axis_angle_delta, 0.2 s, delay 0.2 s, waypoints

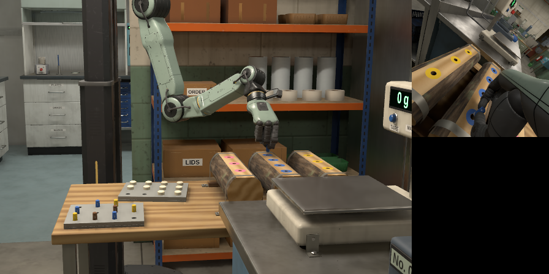R 497 -345 935, -1 0 -100, 22 -98 0, 0, tips 22 41 128, 25 67 131, 8 53 78, -13 50 69. Base. Camera 294 -2102 1302, 0 98 -18, 100 0 1

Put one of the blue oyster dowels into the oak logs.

position: 0.0 0.0 -1.1; rotation: 0.97 0.13 0.20 0.2; gripper: 0.0; thumb: 0.1 0.3 -0.1; index: 0.1 -0.4 -0.2; middle: 0.0 0.0 0.0; ring: 0.0 0.0 0.0
base: -0.1 0.0 0.0
